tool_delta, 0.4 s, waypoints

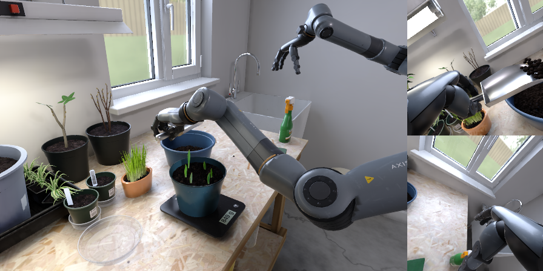R 344 153 1057, 0 100 0, -52 0 85, 96, tips 17 -13 122, 29 106 123, 6 107 125, -18 107 121. L -111 319 740, -23 93 30, 83 35 -44, 0, tips 17 -38 123, 24 -57 121, 6 -34 76, -14 -60 120. Camera 516, 0 40 92, 100 0 0

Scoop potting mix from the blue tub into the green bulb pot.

R500501500500500499500 L439540464499504489500t501494498i500505498m500499502r500502499
